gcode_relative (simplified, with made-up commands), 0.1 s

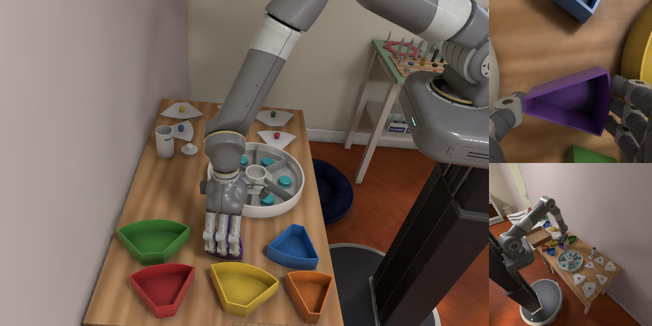R 546 214 52, -10 9 -99, 6 99 9, 104, tips 0 -67 176, 30 57 178, 0 60 178, -30 57 178. Camera 493 829 812, 4 -76 -65, -99 -13 9

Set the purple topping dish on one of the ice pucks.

G91 G1 X0.2 Y-1.5 Z5.6 A0.0 B0.0 C-0.5 S89.4
